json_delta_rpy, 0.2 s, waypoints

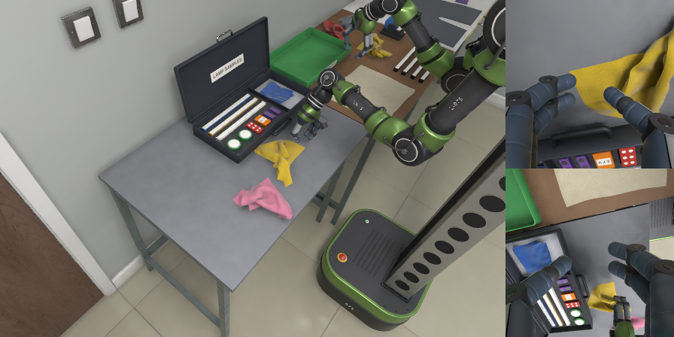R 517 -153 1093, 4 0 -100, -99 12 -4, 39, tips 0 -29 145, 12 28 147, -12 28 147. L 488 168 887, 0 0 -100, 32 95 0, 30, tips 0 24 146, 12 -23 147, -12 -23 147. Base. Camera 115 1000 1761, 37 -52 -77, -77 -63 5

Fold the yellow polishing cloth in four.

{"right": {"position": {"x": -68.5, "y": -22.7, "z": -26.2}, "rotation": {"roll": -0.1, "pitch": 2.3, "yaw": -1.5}, "thumb": {"thumb_x": 0.0, "thumb_y": -0.1, "thumb_z": 0.0}, "index": {"index_x": 0.0, "index_y": 0.3, "index_z": 0.1}, "middle": {"middle_x": 0.0, "middle_y": 0.3, "middle_z": 0.0}}, "left": {"position": {"x": 7.4, "y": -18.3, "z": -34.4}, "rotation": {"roll": -0.6, "pitch": 0.3, "yaw": 16.7}, "thumb": {"thumb_x": 0.0, "thumb_y": -0.4, "thumb_z": 0.0}, "index": {"index_x": 0.0, "index_y": 0.4, "index_z": -0.1}, "middle": {"middle_x": 0.0, "middle_y": 0.4, "middle_z": -0.1}}, "base": {"forward": 0.0, "left": -0.2, "turn_left": 0.0}}
